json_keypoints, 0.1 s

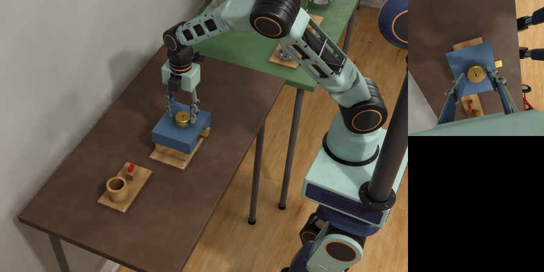R 527 43 140, 0 0 -100, -100 -6 0, 58. Base. Camera -105 1085 1299, 33 -61 -72, -88 -47 0
{"arm": {"points": [526.8, 43.3, 259.6, 566.0, 44.9, 139.7, 488.4, 40.6, 139.5]}, "base": [0.0, 0.0, 0.000]}

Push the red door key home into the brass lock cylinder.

{"arm": {"points": [526.6, 45.6, 275.6, 565.9, 47.2, 155.8, 488.3, 42.8, 155.4]}, "base": [0.1, -0.2, 0.000]}
